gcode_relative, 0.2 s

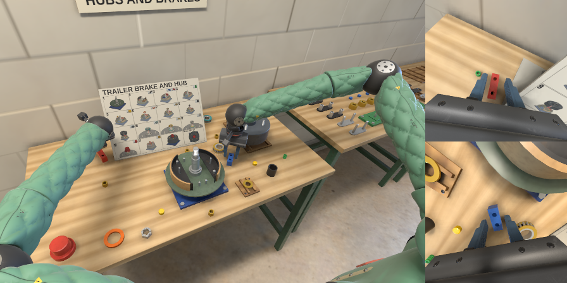R 732 56 43, 0 0 -100, 60 80 0, 38. L 941 574 85, 62 19 -76, 29 -96 0, 38. Base. Camera 98 456 757, 68 -33 -66, -39 -92 6

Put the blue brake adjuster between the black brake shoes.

T1 G91 G1 X0.0 Y-0.5 Z-11.1
